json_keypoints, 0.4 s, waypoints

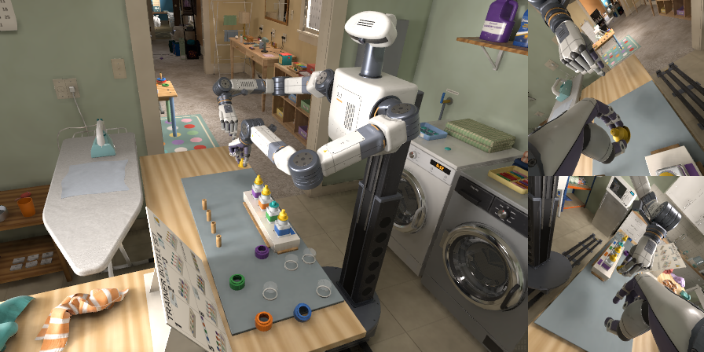R 450 -387 227, 0 1 -100, 0 100 1, 16, tips 15 25 124, 15 69 126, 6 43 74, -10 40 66, -22 39 59. L 456 -210 180, 1 0 -100, -18 98 0, 19, tips 15 -28 124, 24 -63 125, 7 -62 126, -10 -41 58, -21 -41 52. Base. Camera 850 1027 866, -32 -80 -50, -94 35 4
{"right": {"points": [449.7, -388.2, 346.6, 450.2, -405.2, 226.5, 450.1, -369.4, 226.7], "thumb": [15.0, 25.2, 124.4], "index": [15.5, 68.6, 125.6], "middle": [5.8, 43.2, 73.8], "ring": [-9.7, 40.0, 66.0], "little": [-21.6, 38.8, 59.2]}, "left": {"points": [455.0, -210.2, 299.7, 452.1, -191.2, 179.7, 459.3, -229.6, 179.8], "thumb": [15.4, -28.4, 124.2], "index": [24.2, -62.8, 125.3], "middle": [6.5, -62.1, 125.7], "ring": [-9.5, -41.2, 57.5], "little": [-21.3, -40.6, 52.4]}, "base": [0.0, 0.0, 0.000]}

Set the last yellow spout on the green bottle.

{"right": {"points": [449.7, -387.1, 346.8, 450.2, -404.3, 226.8, 450.2, -368.7, 226.9], "thumb": [15.1, 25.1, 124.4], "index": [15.3, 68.3, 125.6], "middle": [5.7, 43.3, 73.5], "ring": [-9.8, 40.0, 66.2], "little": [-21.3, 39.1, 58.4]}, "left": {"points": [437.5, -108.3, 310.4, 435.4, -96.3, 190.4, 439.7, -119.9, 190.4], "thumb": [16.3, -41.9, 120.3], "index": [22.9, -56.2, 123.4], "middle": [6.2, -54.3, 122.8], "ring": [-10.1, -41.8, 56.5], "little": [-21.1, -40.9, 51.9]}, "base": [0.0, 0.1, 0.000]}
